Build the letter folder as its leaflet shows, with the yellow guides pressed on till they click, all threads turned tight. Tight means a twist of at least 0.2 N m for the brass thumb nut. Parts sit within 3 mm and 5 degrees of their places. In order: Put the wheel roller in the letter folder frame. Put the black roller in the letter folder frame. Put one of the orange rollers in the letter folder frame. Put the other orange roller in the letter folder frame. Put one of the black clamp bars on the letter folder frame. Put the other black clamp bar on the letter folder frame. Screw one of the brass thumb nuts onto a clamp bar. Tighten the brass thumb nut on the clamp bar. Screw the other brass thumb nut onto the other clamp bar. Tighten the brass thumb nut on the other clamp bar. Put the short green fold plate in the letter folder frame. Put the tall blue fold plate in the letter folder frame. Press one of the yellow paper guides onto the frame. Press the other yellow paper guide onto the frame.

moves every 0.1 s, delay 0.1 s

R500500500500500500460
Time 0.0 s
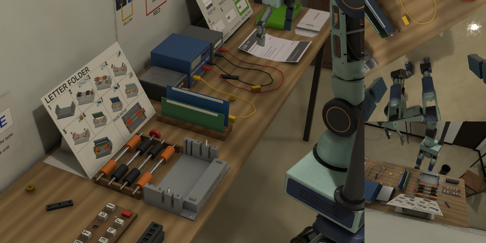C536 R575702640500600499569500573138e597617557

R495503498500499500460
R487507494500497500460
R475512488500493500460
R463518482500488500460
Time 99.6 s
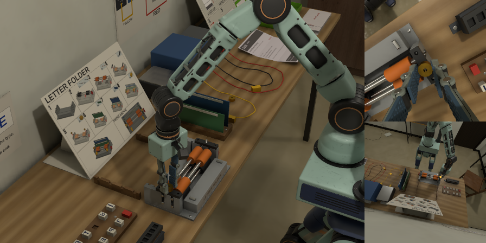C536 R491765535500600500429501430024e553637556

R500500500500545500500
R500500500500553500500
R500500500500554500500
R500501500500555500500
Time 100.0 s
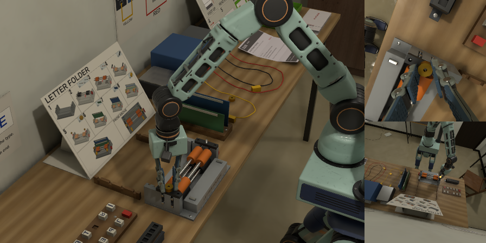C536 R491765535500600500400500497024e553635550

R500501500500556500500
R500501500500555500500
R500501500500554500500
R500501500500556500500
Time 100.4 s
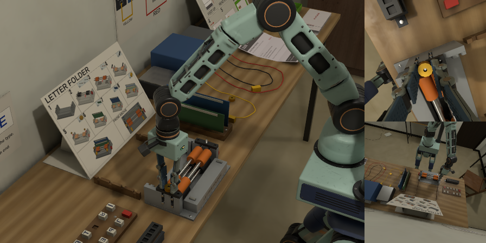C536 R491765535500600500431500572024e554634542

R500501500500556500500e501500479
R500501500500555500500
R500501500500554500500
R500501500500555500500
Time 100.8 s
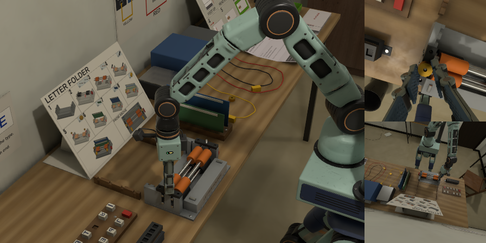C536 R491765535500600500498500600024e554634536

R500501500500556500500
R500501500500555500500
R500501500500555500500
R500501500500554500500
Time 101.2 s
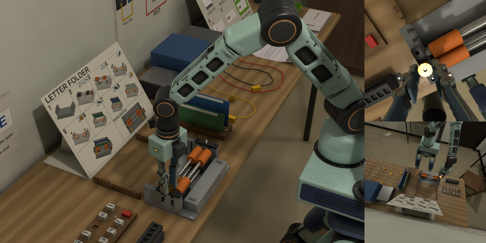C536 R491765535500600500580500559024e555635527

R500501500500555500500
R500501500500556500500
R500501500500556500500
R500501500500555500500
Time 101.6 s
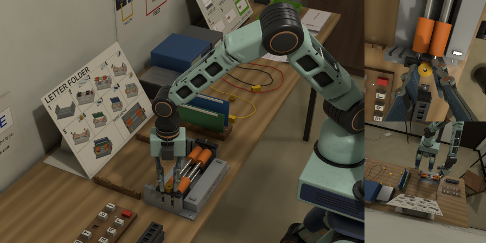C536 R491765535500600500598500479024e555637519

R500501500500554500500e500508478
R500501500500555500500
R500501500500552500500
R500501500500533499500
